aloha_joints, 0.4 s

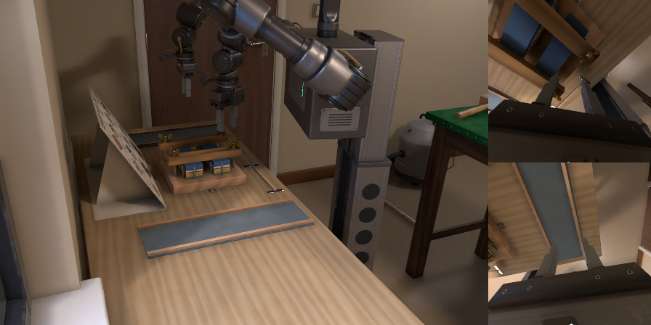R joints 126 45 -125 114 -72 20 -37, 479 -340 163, 0 1 -100, 21 -98 -1, 44. L joints 126 -1 -110 124 -53 19 -14, 357 11 153, 0 0 -100, -76 -65 0, 47. Torso joints 717. Base. Camera 495 1386 661, -13 -90 -42, -99 13 2
[2.198, -0.025, -1.913, 2.164, -0.931, 0.328, -0.251, 0.43, 2.207, 0.777, -2.180, 1.990, -1.262, 0.347, -0.649, 0.40, 0.717, 0.000, 0.000, 0.000]

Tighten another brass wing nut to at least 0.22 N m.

[2.170, -0.056, -1.883, 2.103, -0.973, 0.349, 0.405, 0.43, 2.208, 0.777, -2.180, 1.989, -1.262, 0.348, -0.650, 0.40, 0.717, 0.000, 0.000, 0.000]
